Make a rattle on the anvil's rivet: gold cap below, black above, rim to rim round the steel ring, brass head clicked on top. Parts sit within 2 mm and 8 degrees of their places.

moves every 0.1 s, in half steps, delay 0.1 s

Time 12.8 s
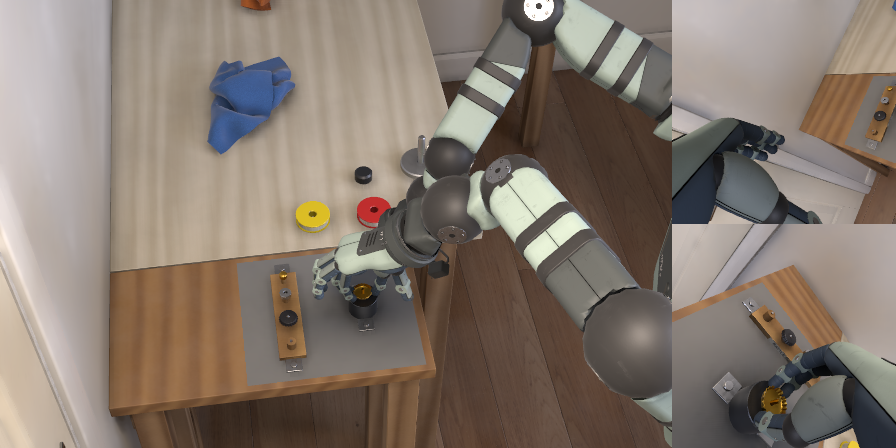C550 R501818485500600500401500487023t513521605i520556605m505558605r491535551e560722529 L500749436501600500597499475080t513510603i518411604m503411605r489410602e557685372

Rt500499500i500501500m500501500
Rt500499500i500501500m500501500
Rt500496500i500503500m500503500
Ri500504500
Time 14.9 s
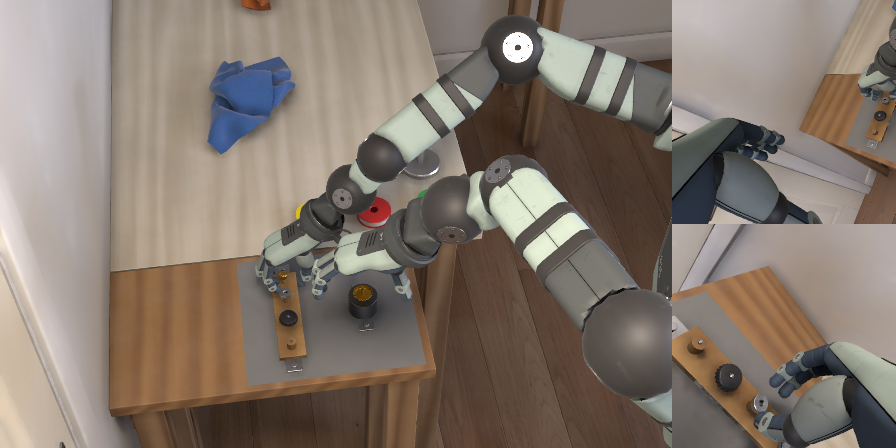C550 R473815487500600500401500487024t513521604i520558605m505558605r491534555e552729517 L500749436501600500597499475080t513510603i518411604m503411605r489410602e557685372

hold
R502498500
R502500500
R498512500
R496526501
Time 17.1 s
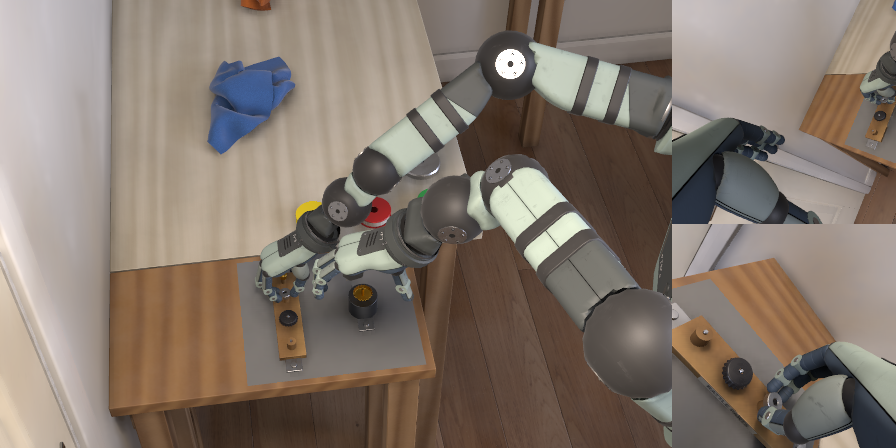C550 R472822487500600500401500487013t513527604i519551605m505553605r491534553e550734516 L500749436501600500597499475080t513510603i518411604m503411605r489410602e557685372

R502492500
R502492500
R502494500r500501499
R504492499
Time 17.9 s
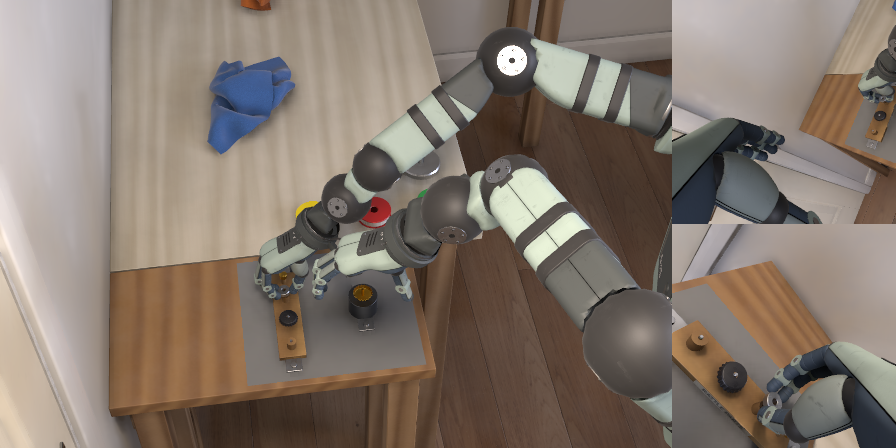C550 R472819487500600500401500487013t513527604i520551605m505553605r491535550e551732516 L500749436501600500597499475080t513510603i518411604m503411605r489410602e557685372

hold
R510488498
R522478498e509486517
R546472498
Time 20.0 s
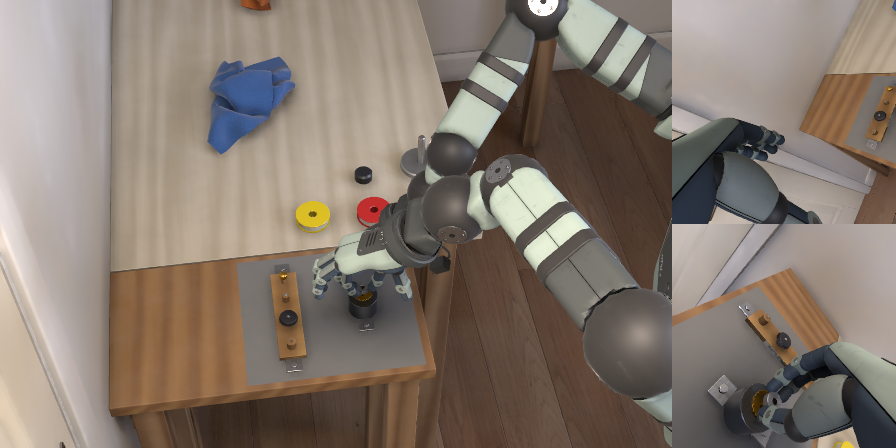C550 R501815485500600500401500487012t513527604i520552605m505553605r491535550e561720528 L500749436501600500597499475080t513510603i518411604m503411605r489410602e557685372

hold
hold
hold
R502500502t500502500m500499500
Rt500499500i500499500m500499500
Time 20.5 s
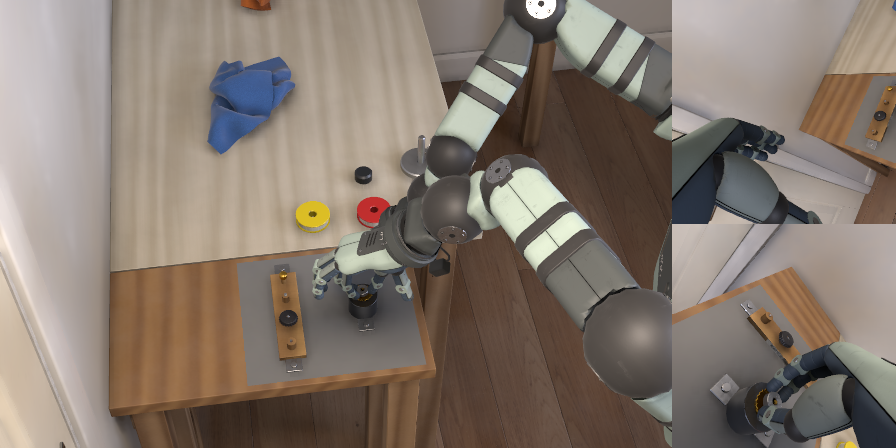C550 R501817485500600500401500487012t513527604i520552605m505553605r491535550e560721528 L500749436501600500597499475080t513510603i518411604m503411605r489410602e557685372

Ri500501500m500501500
hold
Rt500499500i500502500m500502500
Ri500502500m500502500
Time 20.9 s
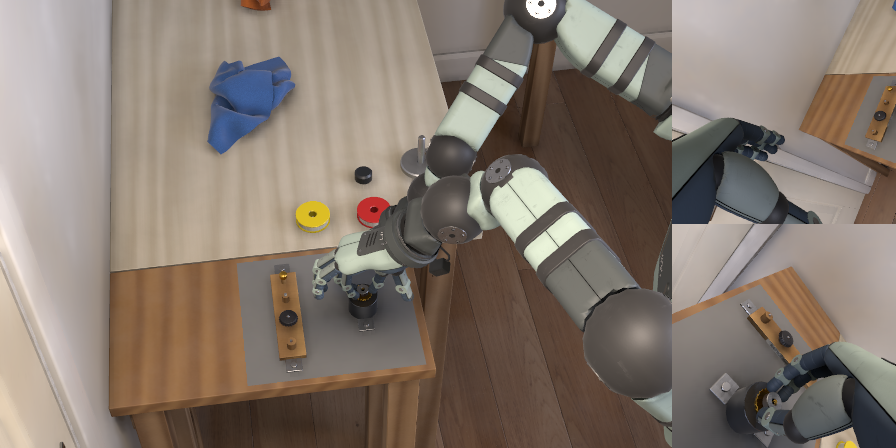C550 R501817485500600500401500487015t512526605i520552605m505553605r491535550e560721528 L500749436501600500597499475080t513510603i518411604m503411605r489410602e557685372

Rt500498500m500503500
hold
R502490500t500499500e503502506
R502476498
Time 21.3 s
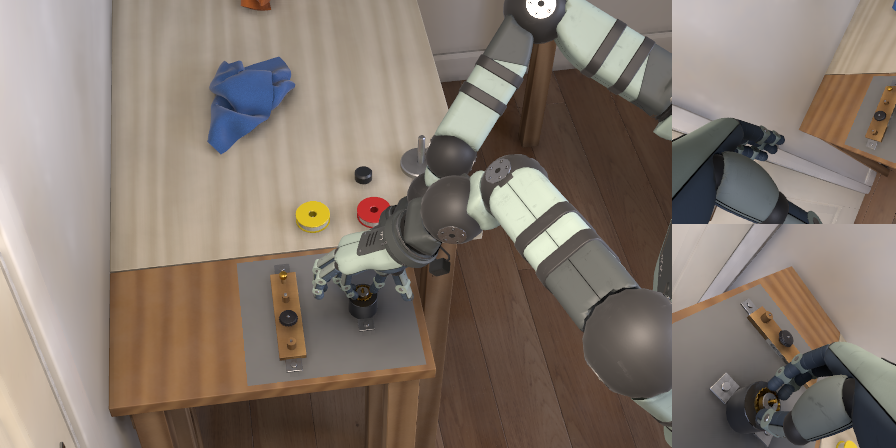C550 R501817485500600500401500487018t512524605i520554605m505556605r491535550e560721529 L500749436501600500597499475080t513510603i518411604m503411605r489410602e557685372

R493470497t500497500i500503500m500503500r500499502
R483478493t500493500i500507500m500506500r500499503
R463488488t500491500i500509500m500508500r500499504
R442496482m500505500
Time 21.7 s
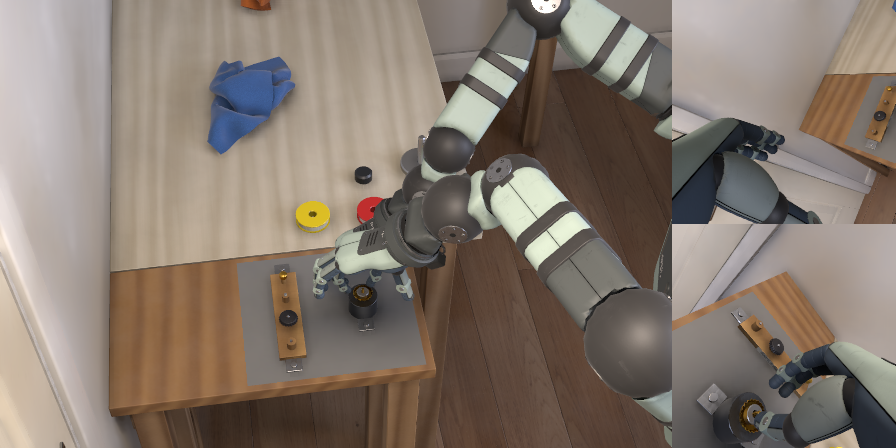C550 R498812484500600500401500487027t512520605i520558605m505560605r491534553e561719528 L501749436500600500597499475080t513510603i518411604m503411605r489410602e557685372

R427500478i500504500r500500502
R421504477
R427510478
R442518482
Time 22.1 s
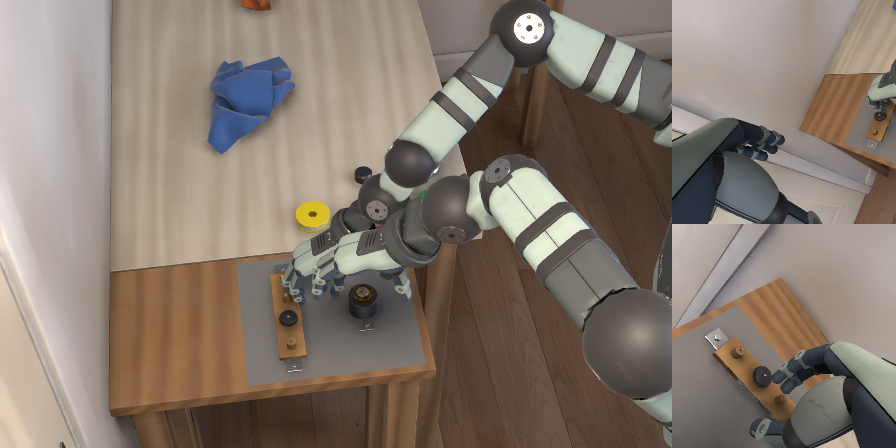C550 R481813479501600500401501487036t512515605i520564605m505564605r491534555e553725517 L500749436501600500597499475080t513510603i518411604m503411605r489410602e557685372

R457522489
R475518494
R487512498
hold
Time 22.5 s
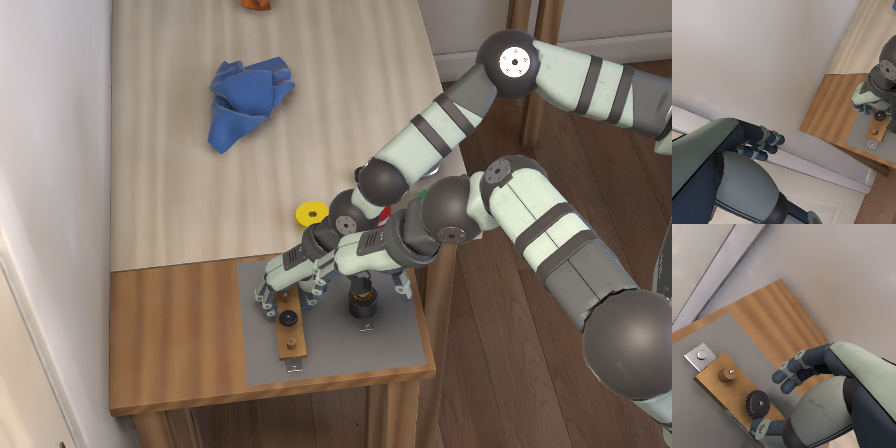C550 R474817477500600500401500487036t512515605i520564605m505564605r491534555e550730512 L500749436501600500597499475080t513510603i518411604m503411605r489410602e557685372

R502500500
hold
hold
R500512500
R498526500
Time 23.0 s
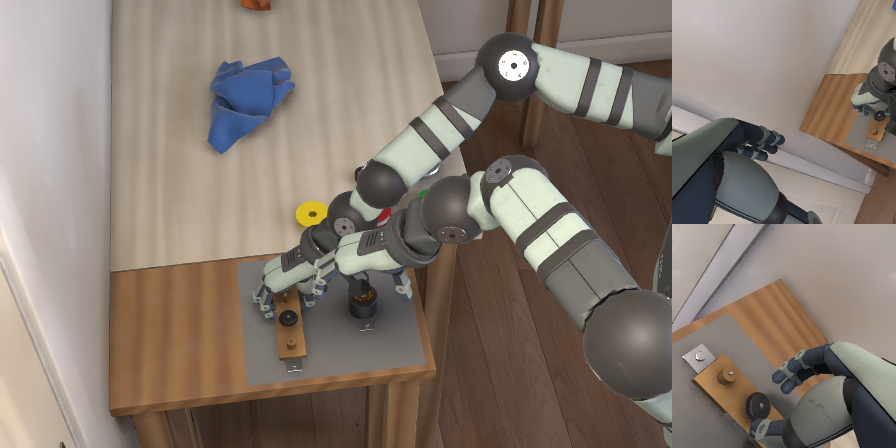C550 R473818477500600500401500487036t512515605i520564605m505564605r491534555e550732511 L500749436501600500597499475080t513510603i518411604m503411605r489410602e557685372

R500526500
R502518500
R502508500
R502502502
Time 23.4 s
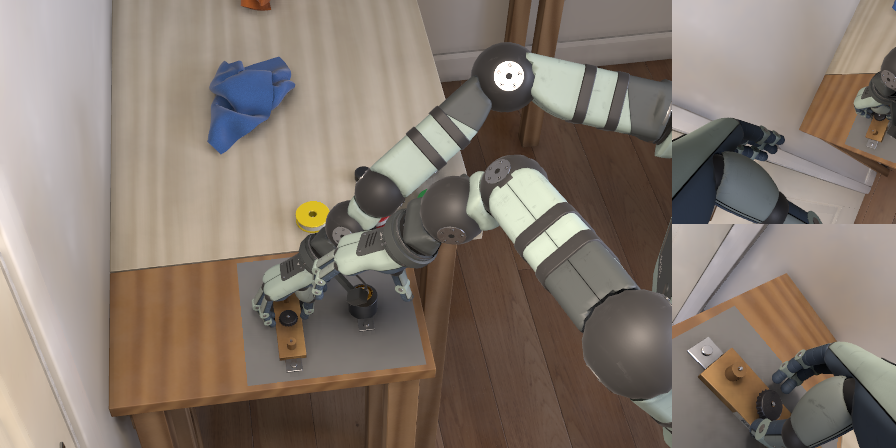C550 R473823477500600500401500487036t512515605i520564605m505564605r491534555e549734510 L500749436501600500597499475080t513510603i518411604m503411605r489410602e557685372

hold
Rt500503500i500499500m500499500
Rt500506500i500495500m500495500
hold
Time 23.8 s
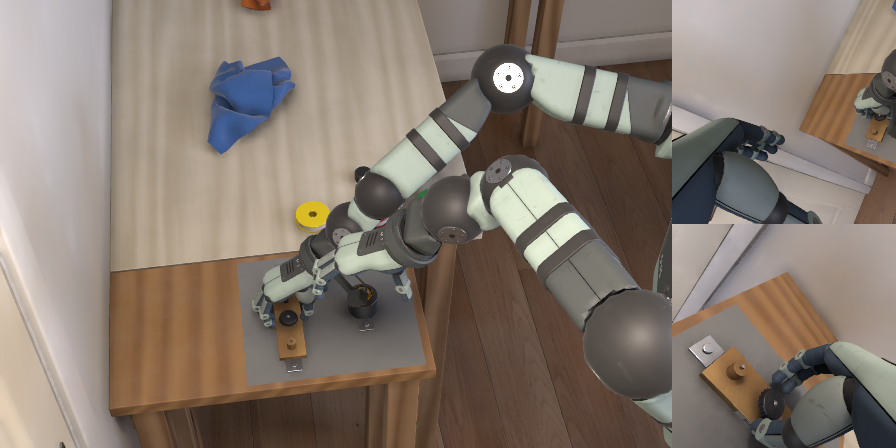C550 R473823477500600500401500487035t512516605i520563605m505563605r491534555e549735510 L500749436501600500597499475080t513510603i518411604m503411605r489410602e557685372

Rt500505500i500495500m500496500
Rt500505500i500495500m500496500
R502498500t501500500i500498500m500498500
Rt501504499
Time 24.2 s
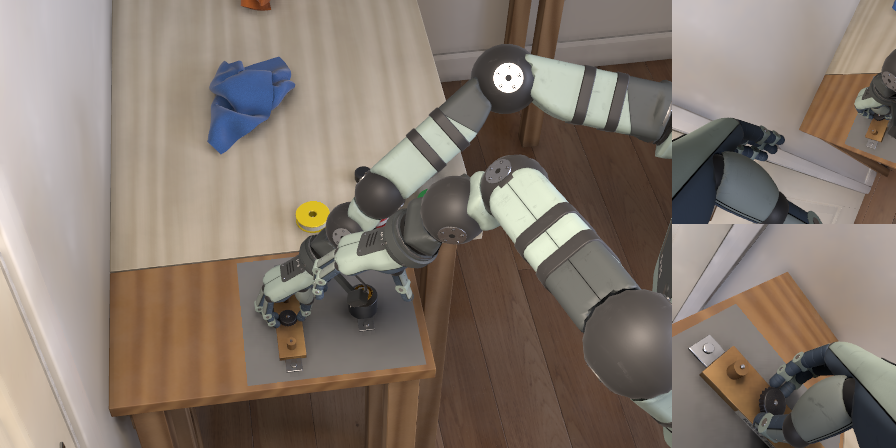C550 R473823477500600500401500487025t512521605i520557605m505558605r491534555e549735510 L500749436501600500597499475080t513510603i518411604m503411605r489410602e557685372

Rt501506498m500499499r500500497
Rt500508498i500498499m500497499
hold
R502496500t500506499i500497499r500500498
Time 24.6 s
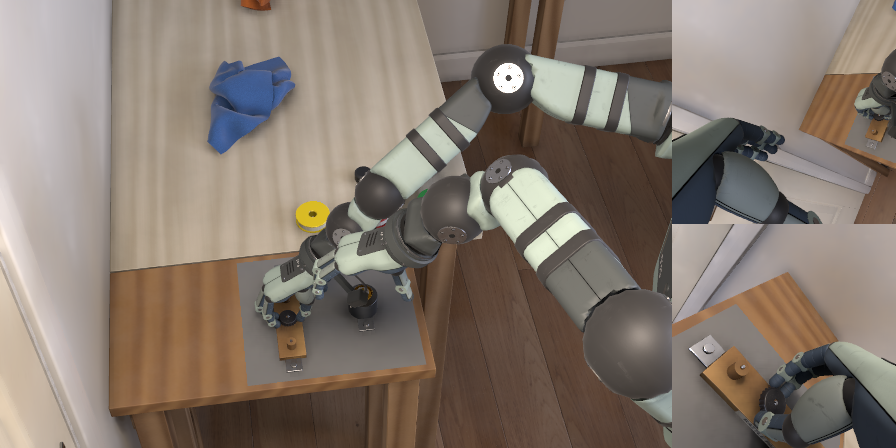C550 R473823477500600500401500487023t513522604i520557605m505558605r491534552e549735510 L500749436501600500597499475080t513510603i518411604m503411605r489410602e557685372

R502494500r500500498
R502492500
R502492502r500501498
R502492502
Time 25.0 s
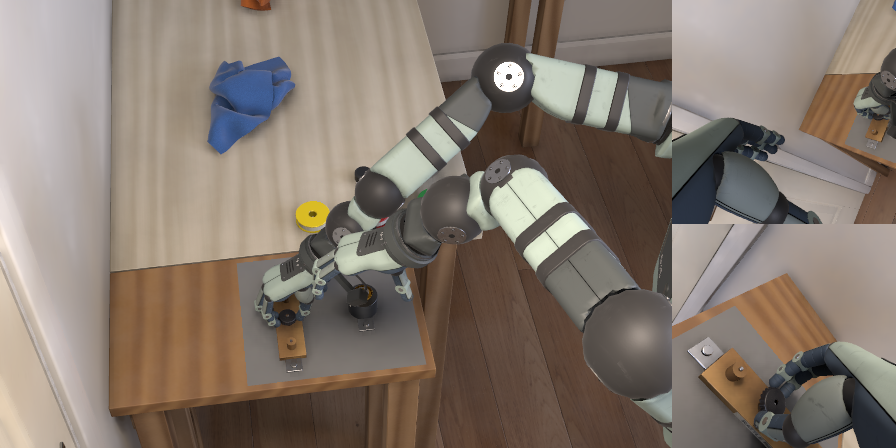C550 R473822477500600500401500487023t513522604i520557605m505558605r491534551e549734510 L500749436501600500597499475080t513510603i518411604m503411605r489410602e557685372

R502492502
R502492500
hold
hold
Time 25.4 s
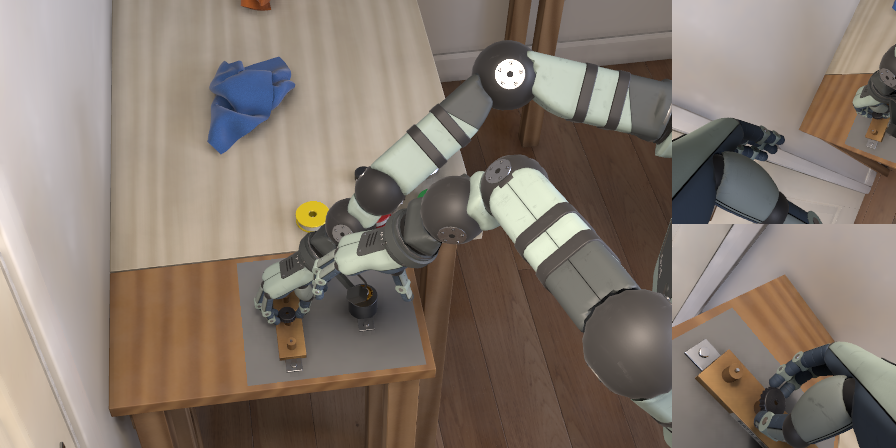C550 R473821477500600500401500487023t513522604i520557605m505558605r491535549e549733510 L500749436501600500597499475080t513510603i518411604m503411605r489410602e557685372

hold
R511486502
R523474506
R547468514e519468541
R570470518
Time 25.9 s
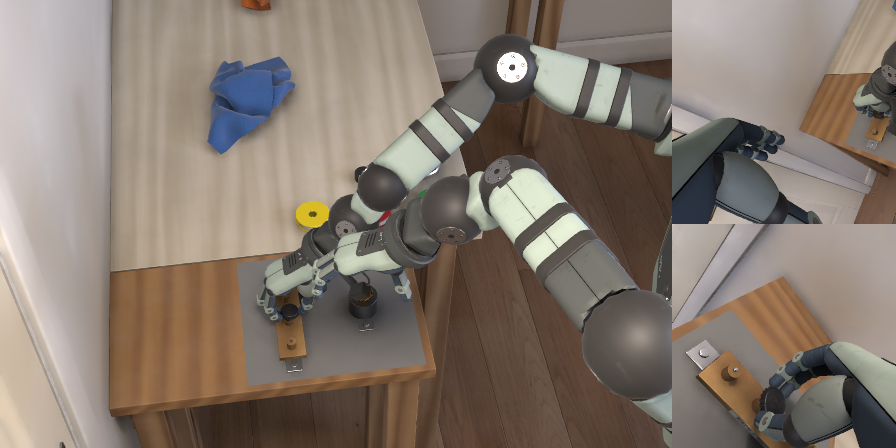C550 R475818477500600500401500487023t513522604i520557605m505558605r491535549e550731512 L500749436501600500597499475080t513510603i518411604m503411605r489410602e557685372

R585474523
R590480525
R581490522
R564498517
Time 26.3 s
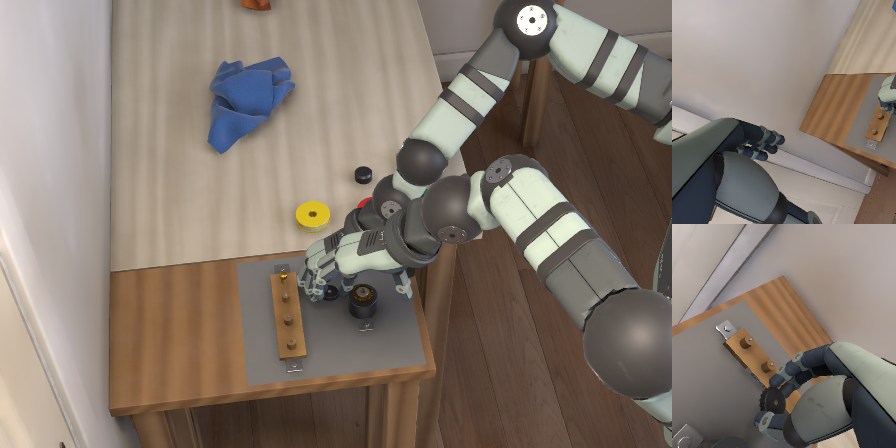C550 R491813482499600500401499487023t513522604i520557605m505558605r491535549e557722524 L500749436501600500597499475080t513510603i518411604m503411605r489410602e557685372

R543504513
R523508506
R511506502
hold
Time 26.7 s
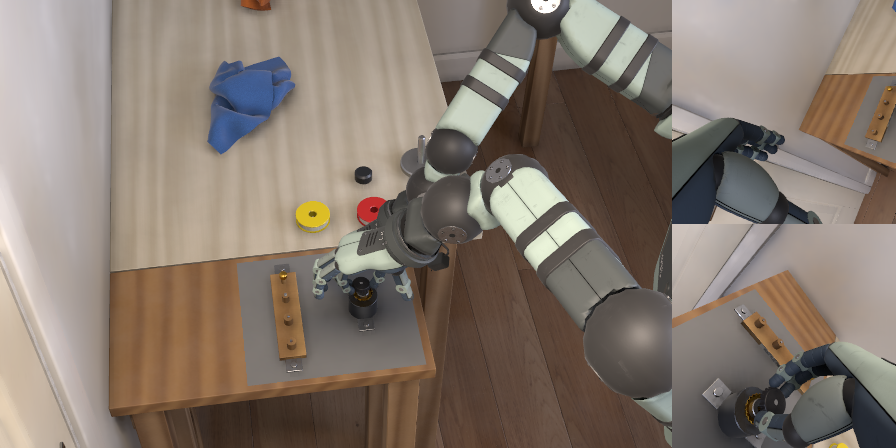C550 R501814485500600500401500487023t513522604i520557605m505558605r491535549e561719529 L500749436501600500597499475080t513510603i518411604m503411605r489410602e557685372

hold
hold
R502504500
R502510498
R502512498
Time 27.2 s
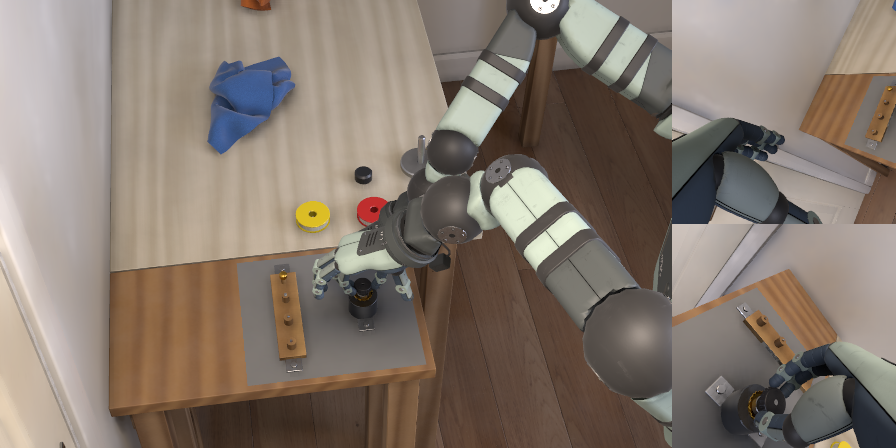C550 R501814485500600500401500487023t513522604i520557605m505558605r491535549e561720529 L500749436501600500597499475080t513510603i518411604m503411605r489410602e557685372

R502510500
R502508502
R502508500
R502504500
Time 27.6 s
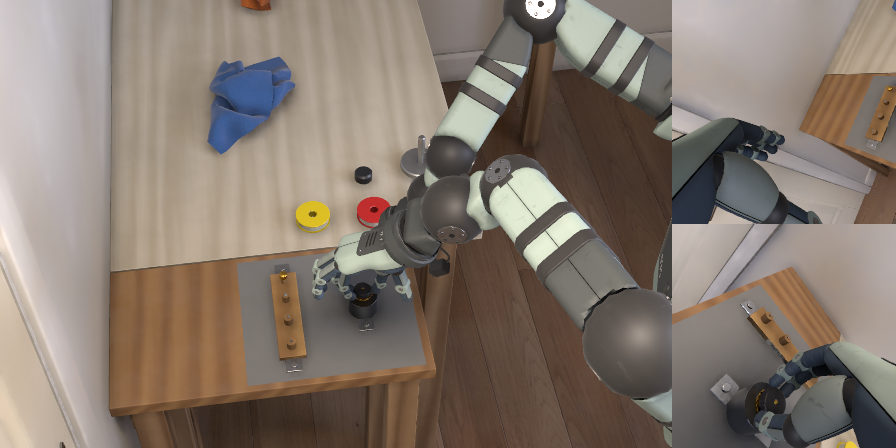C550 R501817485500600500401500487023t513522604i520557605m505558605r491535549e560721529 L500749436501600500597499475080t513510603i518411604m503411605r489410602e557685372

hold
hold
Rt500503499i500499500m500498499
Rt500499500i500499500m500499500
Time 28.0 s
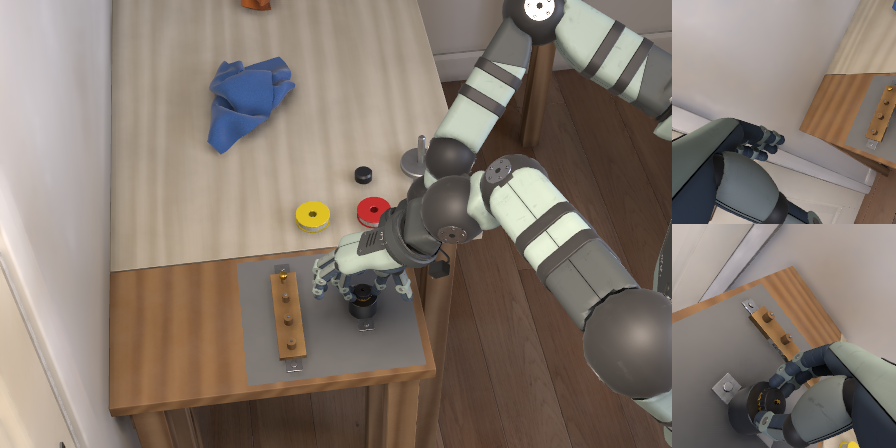C550 R501818485500600500401500487023t513522604i520557605m505558605r491535549e560722529 L500749436501600500597499475080t513510603i518411604m503411605r489410602e557685372

Ri500501500m500501500
hold
Rt500499500i500502500m500502500
Ri500502500m500502500
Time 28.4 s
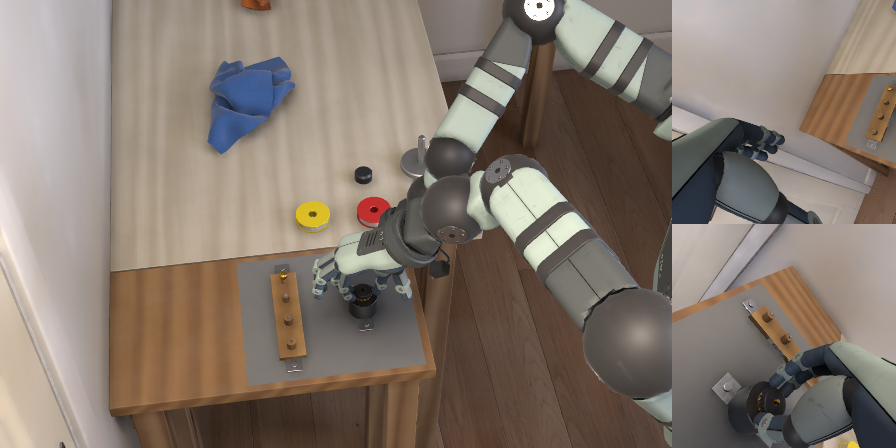C550 R501818485500600500401500487025t513520604i520558605m505559605r491535549e560722529 L500749436501600500597499475080t513510603i518411604m503411605r489410602e557685372

Rt500498500i500502500m500502500
Rt500498500m500501500r500499502
R502490500t500498500r500499504
R502472500r500499504
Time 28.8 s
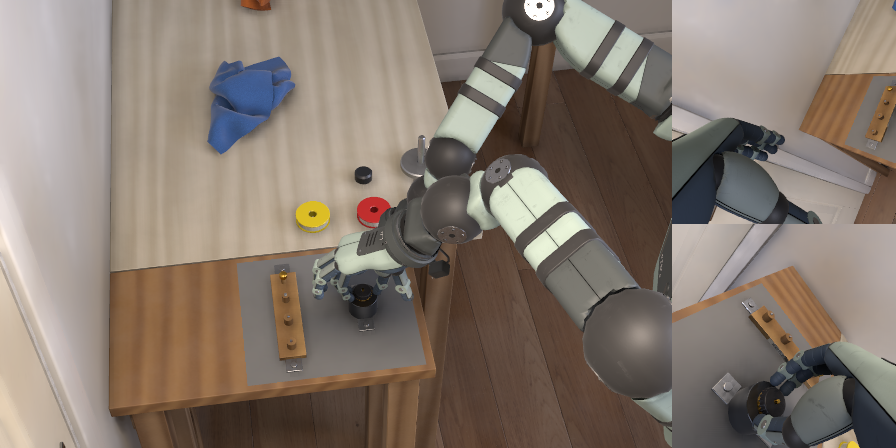C550 R501817485500600500401500487029t512519604i520560605m505561605r491534550e560722529 L500749436501600500597499475080t513510603i518411604m503411605r489410602e557685372

R496466503t500504500i499498500m500497500r500500504
R487472506t500505500i499496500m500495500r500500503
R466484514
R443494522t501500500i500501500m500499500e489520498
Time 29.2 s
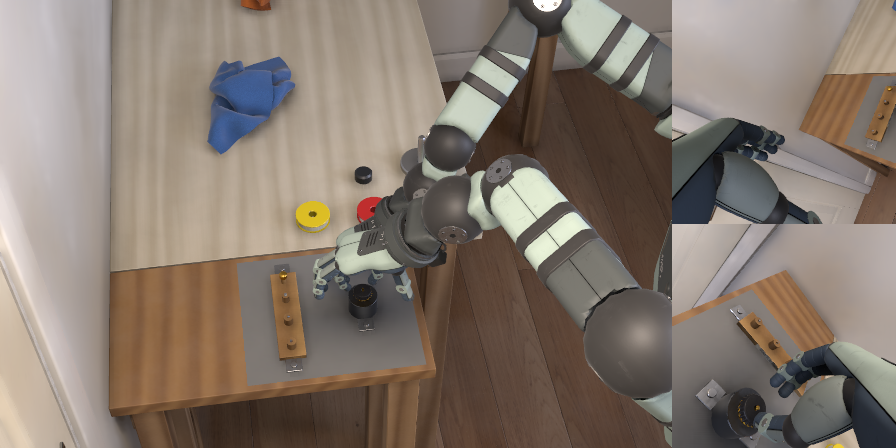C550 R499812486500600500401500487023t512522604i520558605m505558605r491534555e561718529 L500749436501600500597499475080t513510603i518411604m503411605r489410602e557685372

R424502532t500504499i500499500m500498499r500500499
R415504537t500500501m500499500r501500500
R421508534t500501500i500500501r501500500
R436514528t500504499i500499500m500498500r500500499
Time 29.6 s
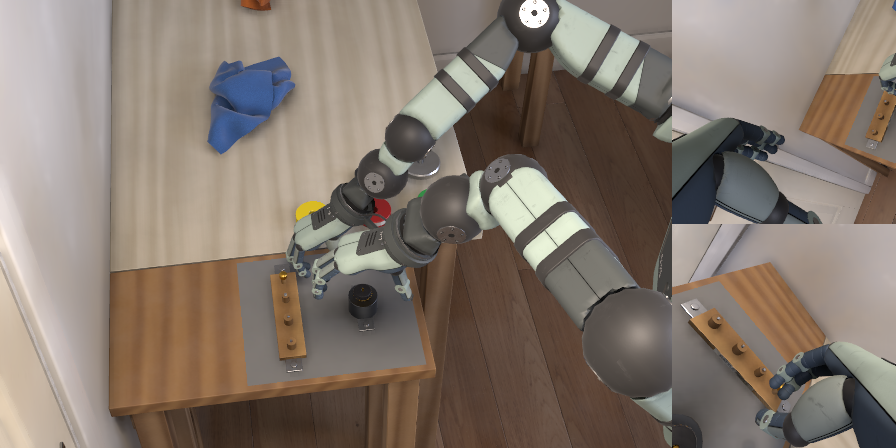C550 R482812493500600500401500487020t513523604i520557605m505556605r492534555e558723527 L500749436501600500597499475080t513510603i518411604m503411605r489410602e557685372

R451518521t500501500i500498500m500499500r499500500
R470516513t500499500i500498500
R485510507m500501500r500500501
R495504505t500499500
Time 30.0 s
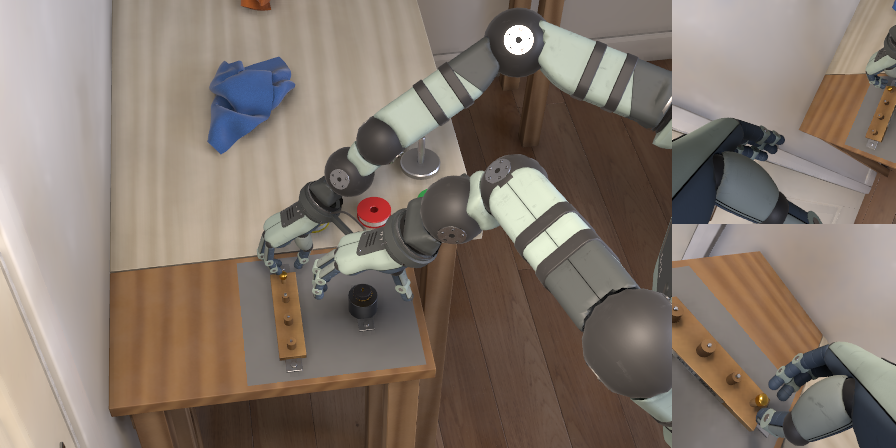C550 R472816496500600500401500487018t513524604i520555605m505555605r491534555e554730522 L500749436501600500597499475080t513510603i518411604m503411605r489410602e557685372

hold
hold
hold
R499510494
R494522491
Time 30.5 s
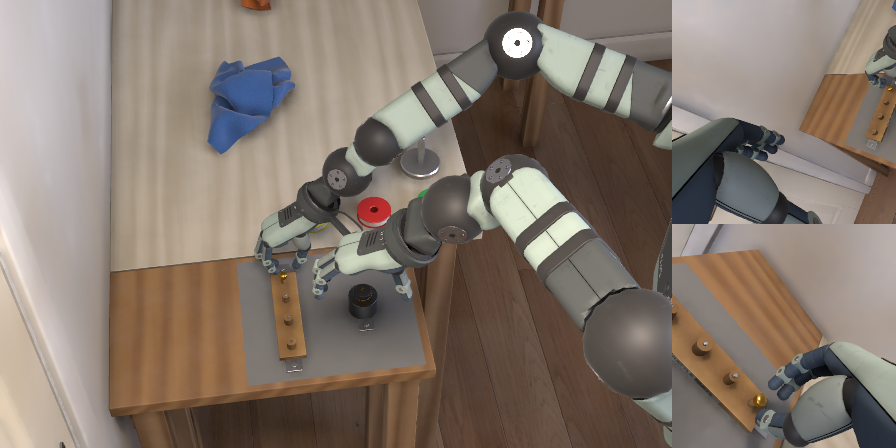C550 R472817497500600500401500487019t513524604i520555606m505555605r492534556e553731522 L500749436501600500597499475080t513510603i518411604m503411605r489410602e557685372

R495524493
R498516498
R502508500
hold
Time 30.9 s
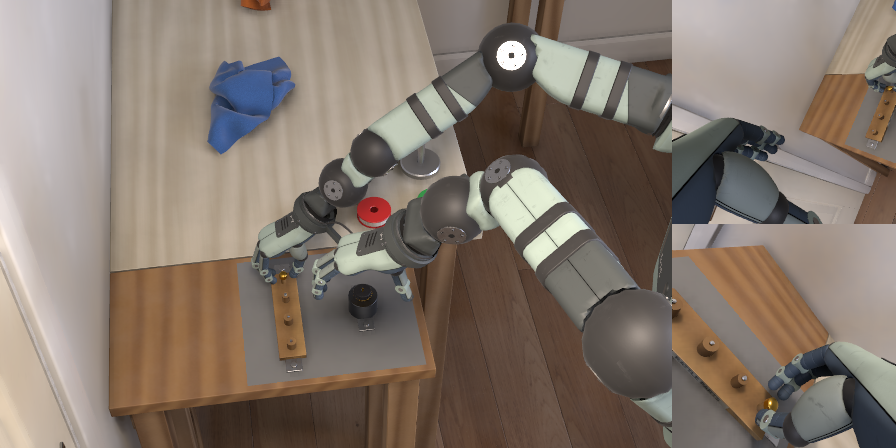C550 R470821495500600500401500487019t513524604i520555606m505555605r492534556e552735520 L500749436501600500597499475080t513510603i518411604m503411605r489410602e557685372

hold
Rt500501500i500498500m500499500
Rt500504500i500494500m500496500
hold
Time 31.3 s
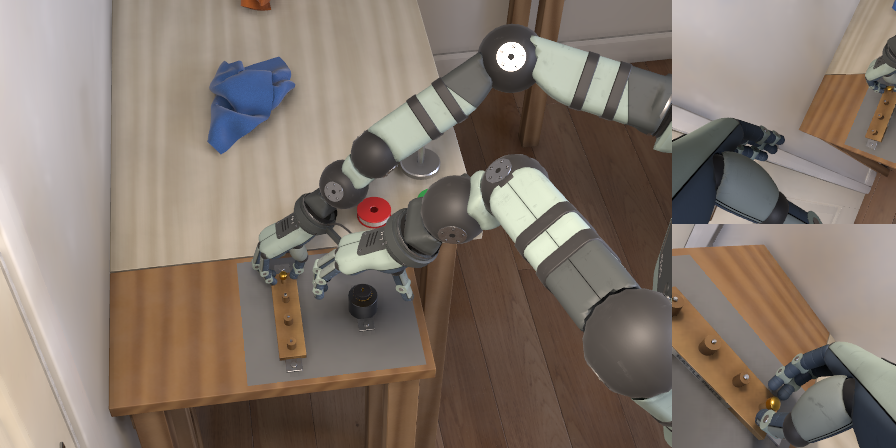C550 R471821495500600500401500487019t513524604i520555606m505555605r492534556e552735520 L500749436501600500597499475080t513510603i518411604m503411605r489410602e557685372

Rt500504500i500494499m500496500
Rt500504500i500494499m500495500
Rt500504500i500495500
Rt500504500i500496500m500495500
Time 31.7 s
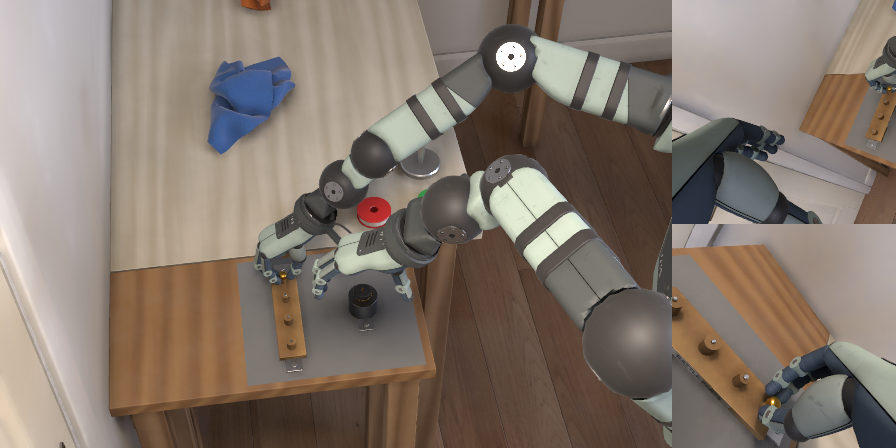C550 R471822495500600500401500487008t513528604i520548605m505551605r492534556e552735520 L500749436501600500597499475080t513510603i518411604m503411605r489410602e557685372

Rt500499500i500496500m500501500
Rt500503499i500499499m500498499
Rt500507498i499499499m500497498r500500498
Rt500506498i500501499
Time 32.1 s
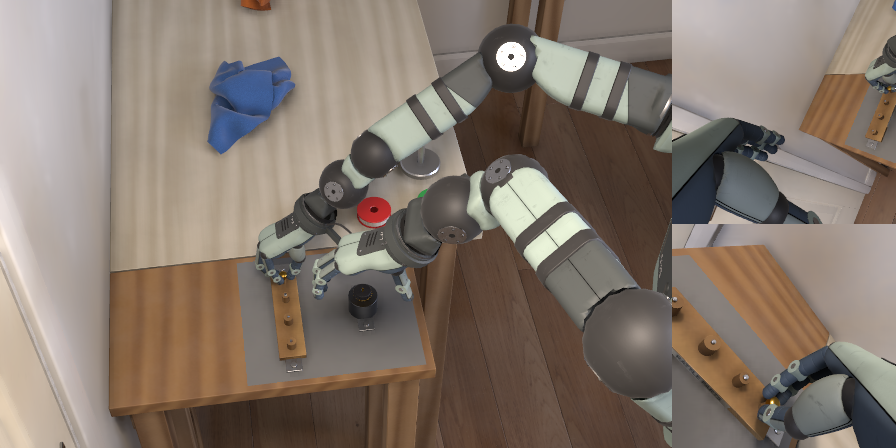C550 R471821495500600500401500487006t513528605i520544605m505550606r492534556e552735520 L500749436501600500597499475080t513510603i518411604m503411605r489410602e557685372

Ri500499500r500500497
R502496500t500504499
R502494500r500500498
R502494500r500501498
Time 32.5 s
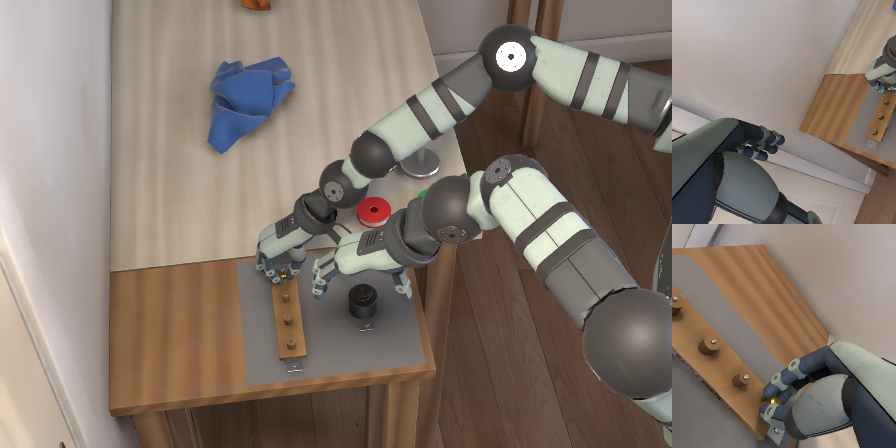C550 R471821495500600500401500487005t513530604i520545605m506549605r492534553e552735520 L500749436501600500597499475080t513510603i518411604m503411605r489410602e557685372

R502494500
R502492502
R504490501
R504490499t500505499
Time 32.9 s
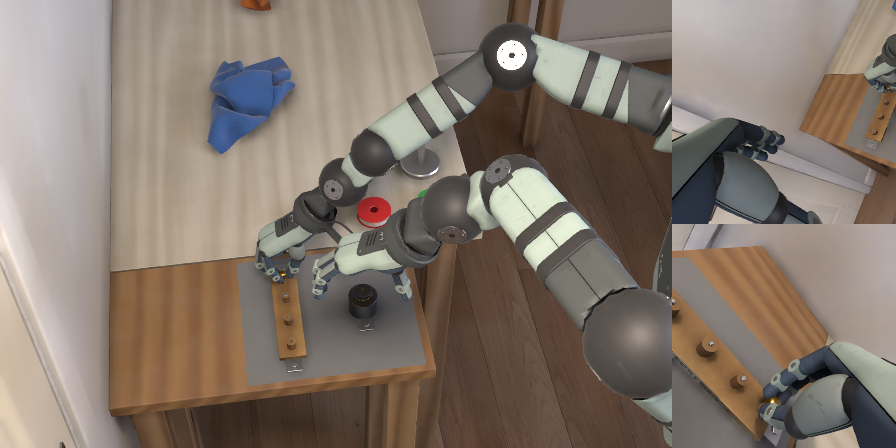C550 R470820496500600500401500487005t513529604i520545605m506549605r492535551e552734520 L500749436501600500597499475080t513510603i518411604m503411605r489410602e557685372

hold
hold
Rr500500499
hold
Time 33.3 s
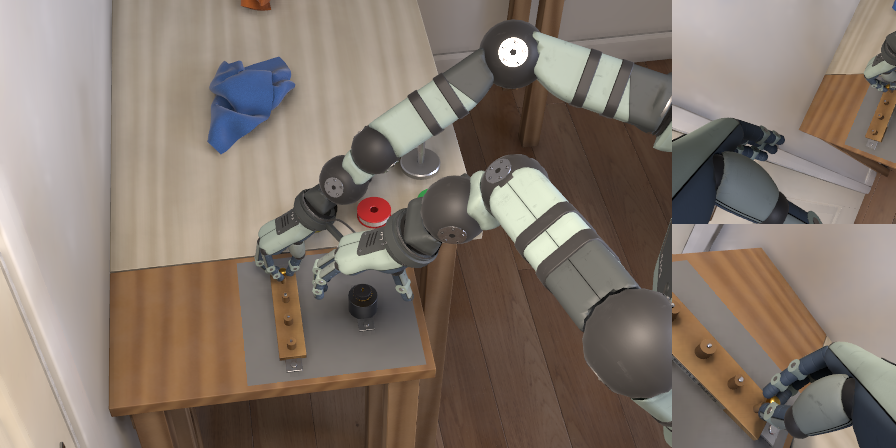C550 R471819495500600500401500487005t513530605i520545605m506549605r492535551e552733520 L500749436501600500597499475080t513510603i518411604m503411605r489410602e557685372

R504496499t501506498i499498499m499496499
R511488496
R523478492
R548474483t500505498
R573476475e524464530
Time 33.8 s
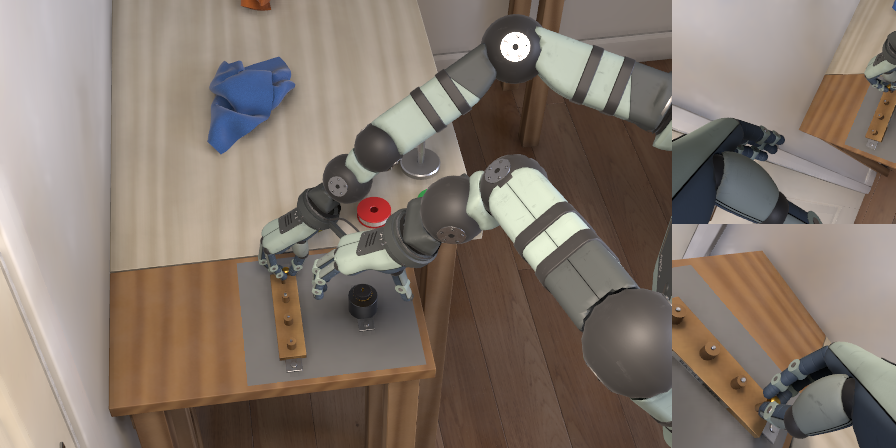C550 R473817495500600500401500487004t514530604i520545605m505549606r492535550e553731521 L500749436501600500597499475080t513510603i518411604m503411605r489410602e557685372

R590480468
R596486467
R586492469
R568496474
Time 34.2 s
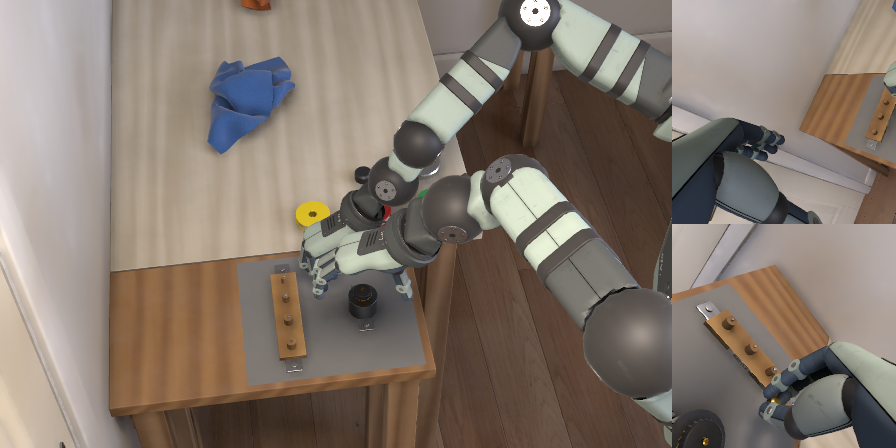C550 R490813489499600500401500487004t514530604i520544605m505549606r492535550e559722528 L500749436501600500597499475080t513510603i518411604m503411605r489410602e557685372

R546502484
R527504491
R513504496
Rt499505499
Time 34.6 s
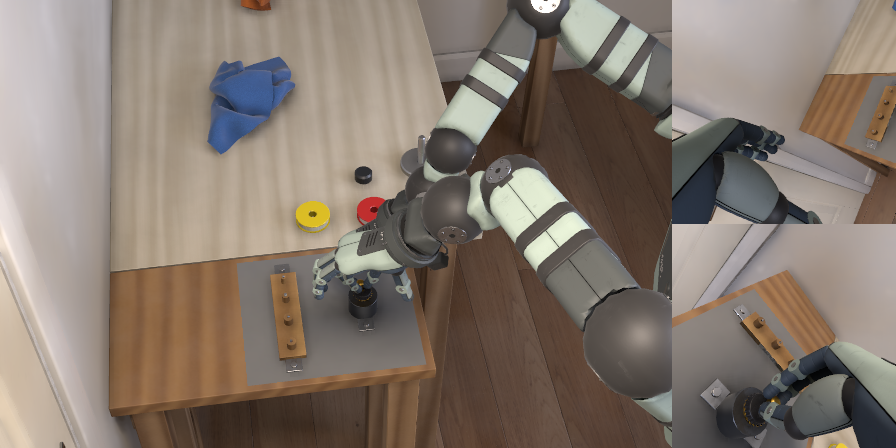C550 R501813485500600500401500487004t514530604i520544605m505549606r492535550e561719529 L500749436501600500597499475080t513510603i518411604m503411605r489410602e557685372

hold
hold
R502500500
R502502498
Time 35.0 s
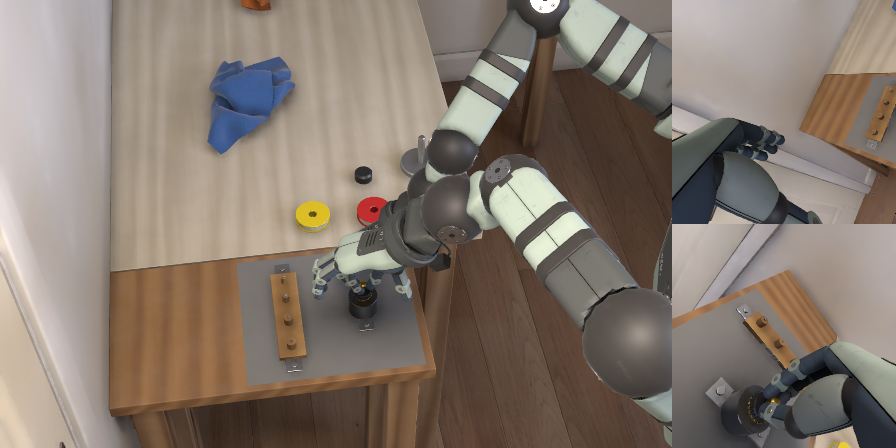C550 R501814485500600500401500487004t513530604i520544605m505549606r492535550e561719529 L500749436501600500597499475080t513510603i518411604m503411605r489410602e557685372

R502506500
R502506500
R502504500
hold
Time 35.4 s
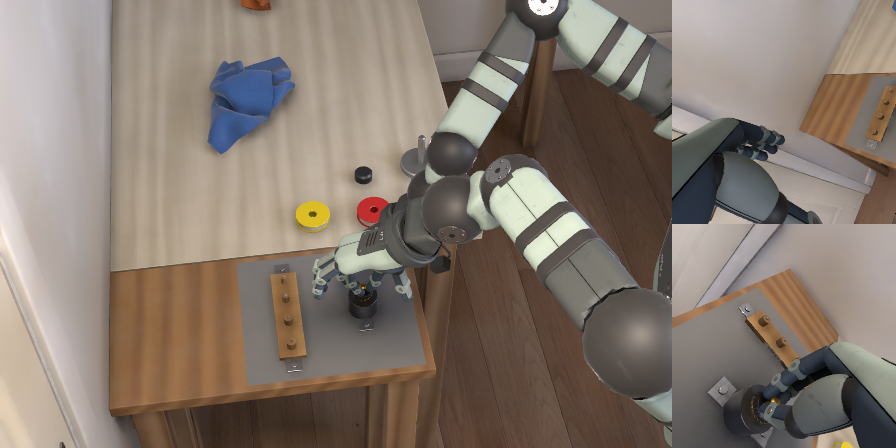C550 R501815485500600500401500487004t513530604i520544605m505549606r492535550e560720529 L500749436501600500597499475080t513510603i518411604m503411605r489410602e557685372

hold
Rt499503499i500499500m500498499
Rt500501500i500500501m500499500
Rt500499500i500501500m500501500
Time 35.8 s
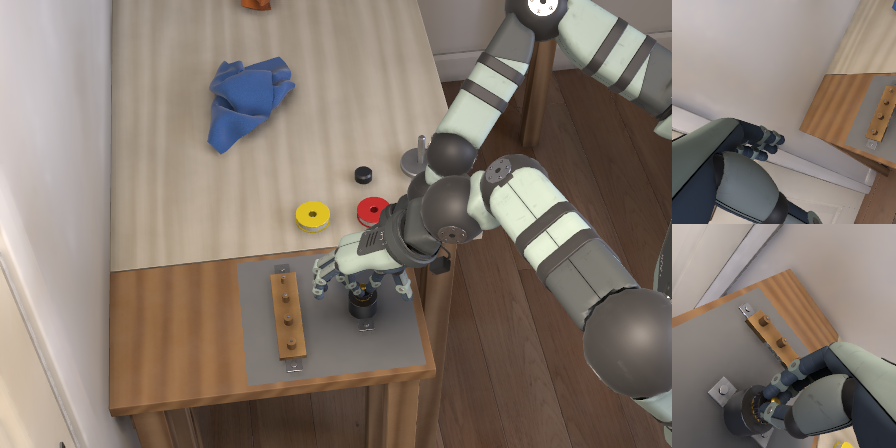C550 R501815484500600500401500487004t513530604i520544605m505549606r492535550e560720529 L500749436501600500597499475080t513510603i518411604m503411605r489410602e557685372

Rt500499500
Rt500499500i500502499m500502500
Rt500499500i500502500m500502500
Rt500496500i500504500m500505500
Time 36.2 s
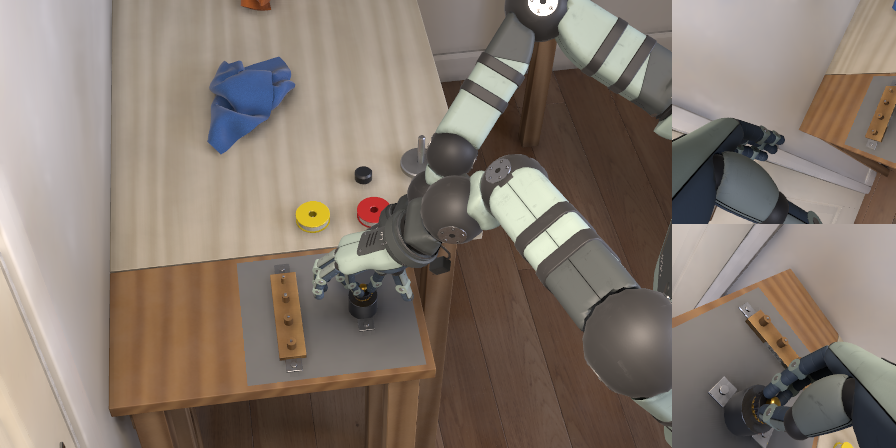C550 R501815484500600500401500487007t513528605i520545605m505550605r492535550e560720529 L500749436501600500597499475080t513510603i518411604m503411605r489410602e557685372

Rm500506500
Rt500498500i500503500
Rm500504501
R502494500
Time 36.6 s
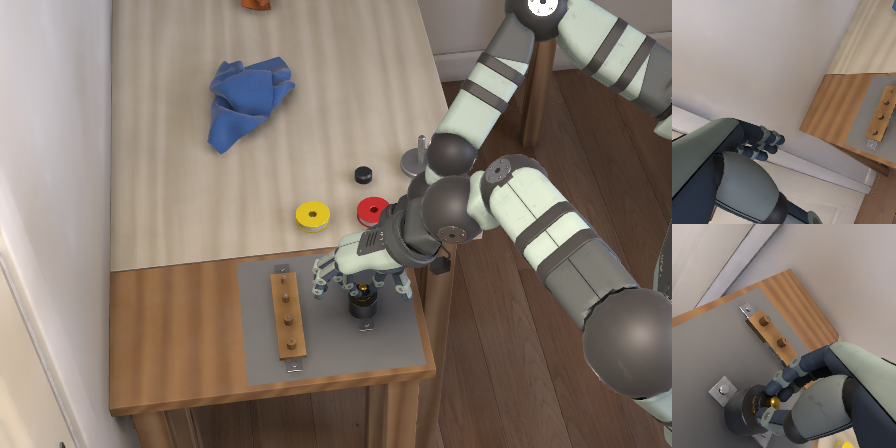C550 R501815484500600500401500487014t513525605i520549605m505555605r492535550e560720529 L500749436501600500597499475080t513510603i518411604m503411605r489410602e557685372

R502484502
R505480503i500503500m500498500r500499502
R509484506m500497499r500499504
R516492509r500499504
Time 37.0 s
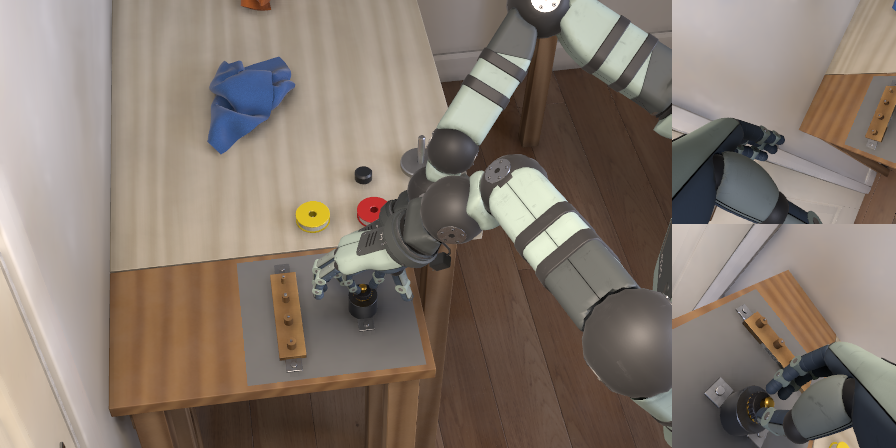C550 R501813485500600500401500487016t513525605i520550605m505557606r492535550e561719529 L500749436501600500597499475080t513510603i518411604m503411605r489410602e557685372

R516496511m501498500r500500503
R512498508r500500502
R507498503
hold
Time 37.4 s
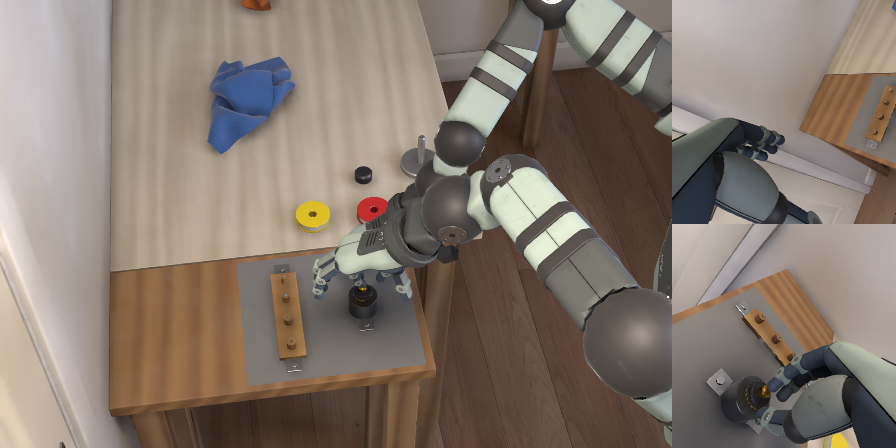C550 R504812487500600500401500487015t513525605i520553605m505554606r492534555e563717531 L500749436501600500597499475080t513510603i518411604m503411605r489410602e557685372

hold
hold
R502504500
R504508499
R504508499e497514505
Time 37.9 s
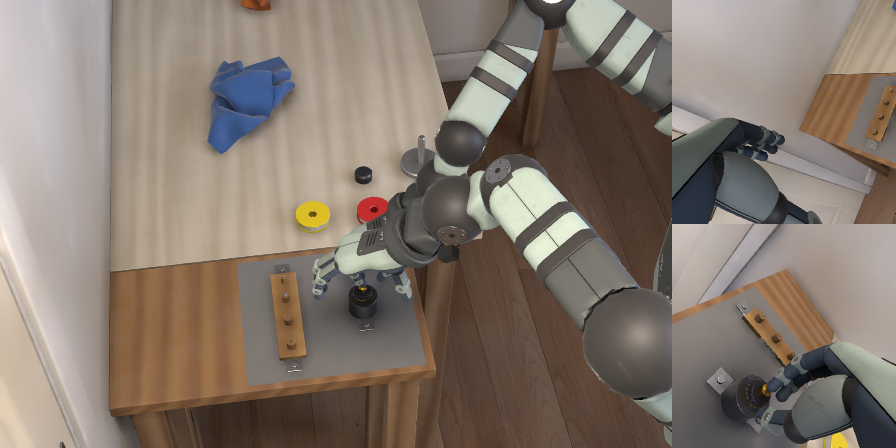C550 R504812487500600500401500487015t513525605i520553605m506553606r492534555e563717531 L500749436501600500597499475080t513510603i518411604m503411605r489410602e557685372

R502508502
R502510502i500501501
R504514501i501502501
R504516501i501503502
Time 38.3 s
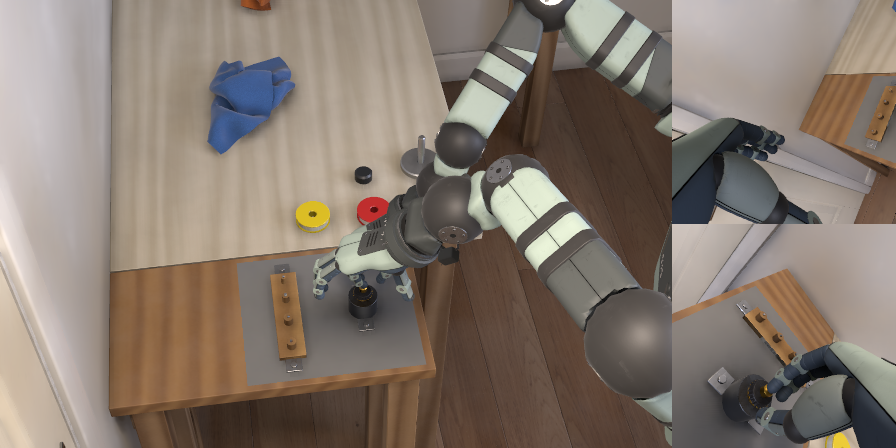C550 R504813487499600500401499487014t513525605i519551604m506553606r492534555e563719532 L501749436501600500597499475080t513510603i518411604m503411605r489410602e557685372

R505518503i501505502
R505520503
R507522503i501506502
R509522505i501508502
